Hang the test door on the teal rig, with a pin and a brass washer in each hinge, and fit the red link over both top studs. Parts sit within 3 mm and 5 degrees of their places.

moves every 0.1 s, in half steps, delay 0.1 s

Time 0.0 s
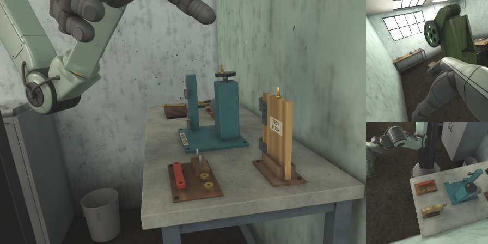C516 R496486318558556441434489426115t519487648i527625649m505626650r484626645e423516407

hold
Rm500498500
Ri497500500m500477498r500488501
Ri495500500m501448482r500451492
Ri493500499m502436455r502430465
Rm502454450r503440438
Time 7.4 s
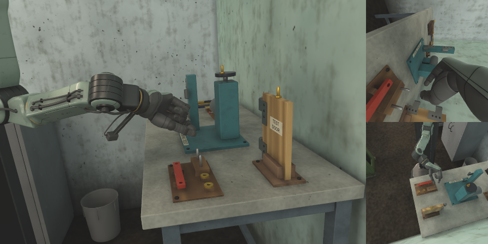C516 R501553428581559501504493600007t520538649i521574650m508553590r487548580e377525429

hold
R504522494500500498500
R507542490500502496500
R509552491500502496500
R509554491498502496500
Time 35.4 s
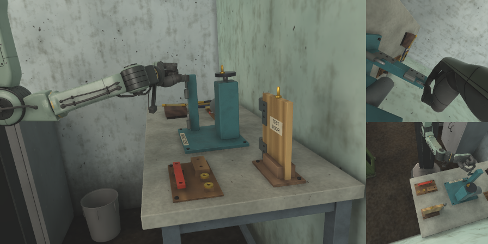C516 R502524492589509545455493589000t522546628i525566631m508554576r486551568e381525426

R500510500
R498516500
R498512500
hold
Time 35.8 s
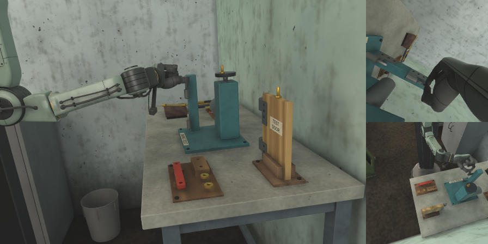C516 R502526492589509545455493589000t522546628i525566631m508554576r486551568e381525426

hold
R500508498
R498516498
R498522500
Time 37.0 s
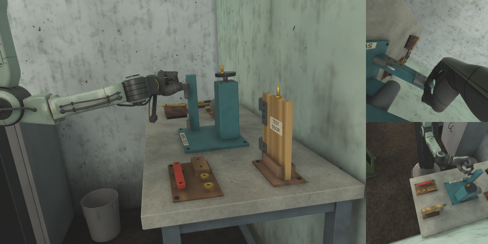C516 R502531492589509545455493589000t521546628i525566631m508554576r486551568e381525426

Rt500499500i500501500
R498500498
Rt500498500i500501500
Ri500501500
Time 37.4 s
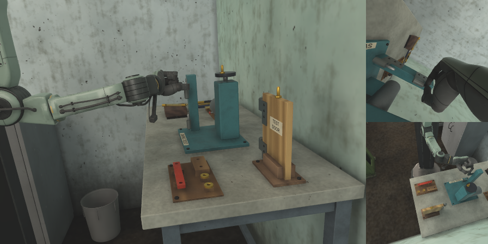C516 R502531492589509545455493589000t521545628i525567631m508554576r486551568e380525426

Rt500497500i500503500
Rt500495500i499507500m500499504r500499503
Rm500499507r501498507
Rt501498500m500500507r501497508
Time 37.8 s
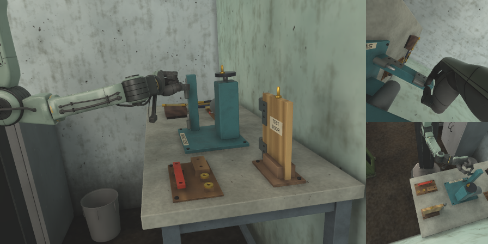C516 R502531492589509545455493589001t521542629i524570631m508553576r486551568e380525426

Rt501499500i500501499m500500507r501499507
Rm500500507r500499505
Rm500500503r500500503
Rm500500503
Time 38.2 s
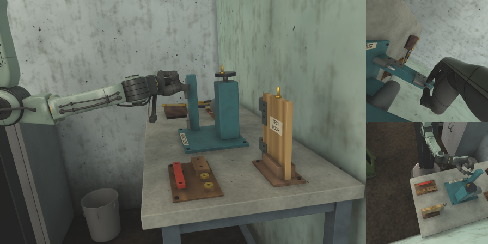C516 R502531492589509545455493589005t522539629i524574630m508553586r487548578e380525426

Rm500500502r500500501
hold
hold
R488494493
R475486486
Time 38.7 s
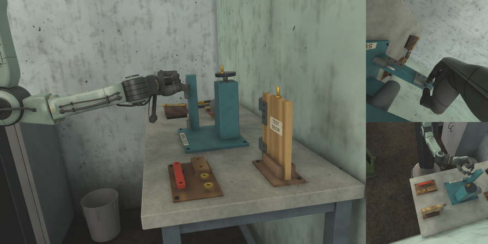C516 R501531492589509545455493589006t522539629i524574630m508552589r487548580e380525426

R461480481
R455478481
R463482483
R475488486
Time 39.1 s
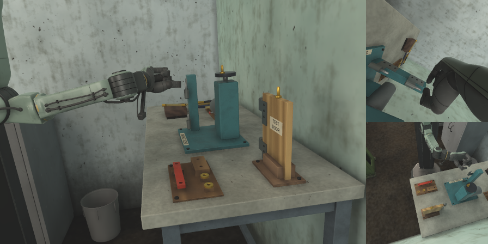C516 R493527488589509545455493589006t522539629i524574630m508552589r487548580e373525425

R488494493
hold
hold
hold
hold
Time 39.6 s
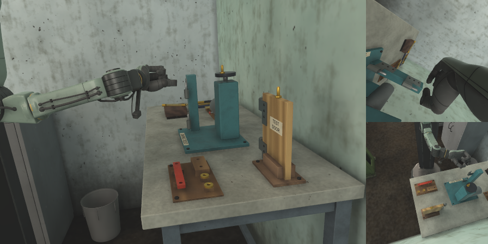C516 R491526487589509545455493589006t522539629i524574630m508552589r487548580e369524425

Rt500497505i498505507
Rt500484516i496520518
Rt499465520i496539518
Rt499456513i498539510
Rt498467504i500529500
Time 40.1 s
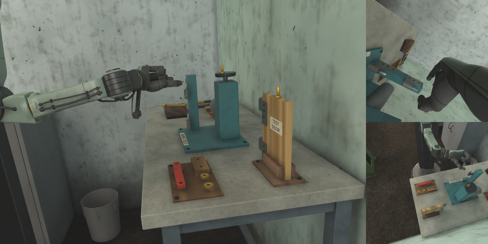C516 R491526487589509545455493589046t522514648i519605650m508553589r487548580e369524425

hold
Rt498493499
Rt499497499
R500502496t499502501i500498501
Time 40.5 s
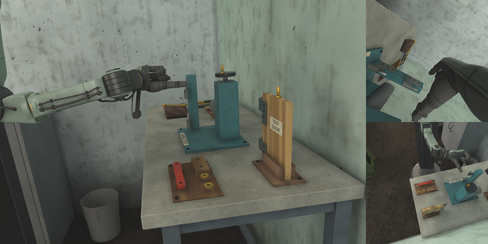C516 R491526487589509545455493589082t520488648i520624649m508553589r487548580e369524425

R504508476498502504500t500507501i500494501
R507518454495504508500t500509501i500491501
R509526430495506510500t500510500i500490500
R512532413493510512500t500510500i500490500
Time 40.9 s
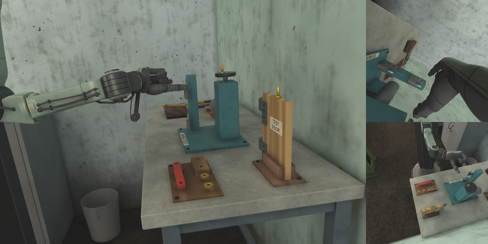C516 R492529479589513543457493590069t520496649i520616650m508553589r487548580e369524426

R514534407493516514500t500511500i500490500
R514534405493518514500t500511500i500490500
R514536405493518514500t500511500i500490500
R516536405493518514500t500511500i500490500
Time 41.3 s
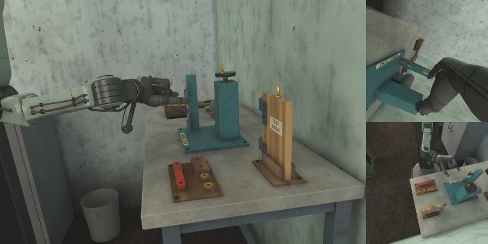C516 R494536458591523533468494594049t520509649i520603650m508553589r487548580e370524430

R517536405495518514500t500510500i500489500
R515536403495518514500t500510500i500489500
R515536403495516516500t500509500i500489500
R517536403495516516500t500509500i501489500
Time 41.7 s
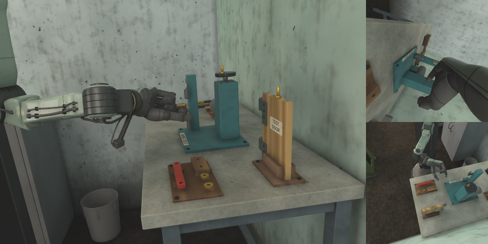C516 R498545436592534521480494598030t520522649i520589650m508553589r487548580e374525431

R517536403495516516500t500510500i501490500
R517536405495516516500t500508500i500495500
R517536403497516516500t500504500i500497500
R517536403497516516500t500500499
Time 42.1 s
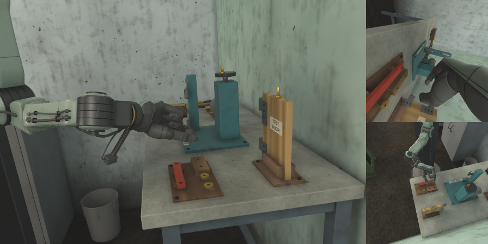C516 R501555412589545509493495600014t520533649i520579650m508553589r487548580e385525426

R517536405497516516500t500504499i501494499m500500499r500500499
R514534411497516514500t500501500i500499500m500500501r500501500
R511526429497512512500t500505499i500496499m500500499r500500499
R507518450499508510500t499499500i499503500m500500501r500500501
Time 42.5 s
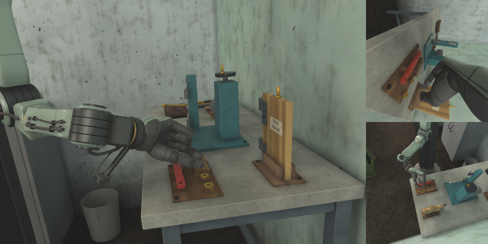C516 R504562392584554499503496600010t520535648i521576650m508552589r487549579e394524418

R504508476t500499500
R502502494
R502500500498502500500
hold
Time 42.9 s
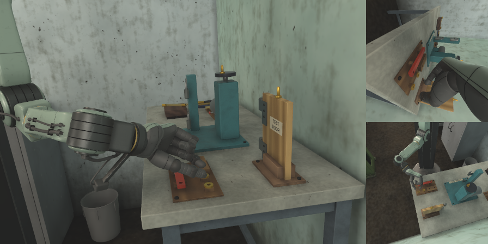C516 R505564389583556498505496600012t520534648i520578650m508553590r487548580e395524417

hold
R506514502
R512530503
R514536503
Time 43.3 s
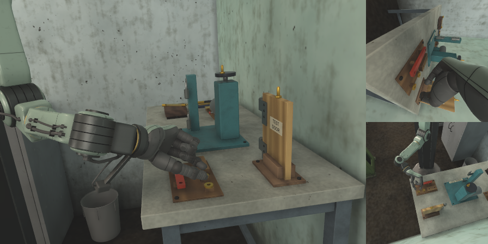C516 R506566389583556497506497600012t520534648i520578650m508553590r487548580e395524417

R512536503
R508530503
R504522500
R502512500
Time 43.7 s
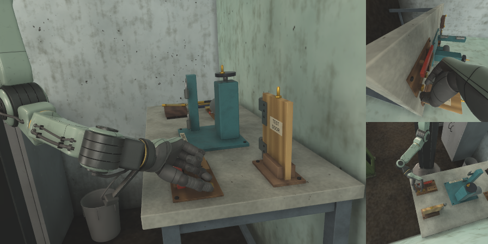C516 R508573390583556497506497600012t520534648i520578650m508553590r487548580e397524415

hold
hold
Rt500501500
Rt500504501i501497501
Ri500497501
